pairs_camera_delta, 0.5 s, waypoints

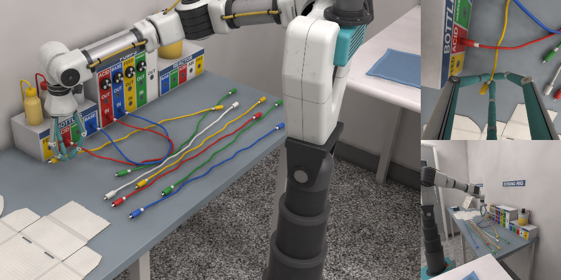R -397 41 1654, -5 82 56, 60 48 -64, 7, tips 0 -7 200, 8 7 200, -9 9 199. Base. Camera 1795, 3 -83 -55

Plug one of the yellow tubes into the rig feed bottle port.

position x=+5 y=-12 z=-8 rotation rx=-0.4 ry=+19.9 rz=+15.1 grip=-7 thumb thumb_x=+0 thumb_y=+11 thumb_z=-4 index index_x=-12 index_y=-9 index_z=-5 middle middle_x=+8 middle_y=-9 middle_z=-4 | base forward=+0 left=+0 turn_left=+0.0
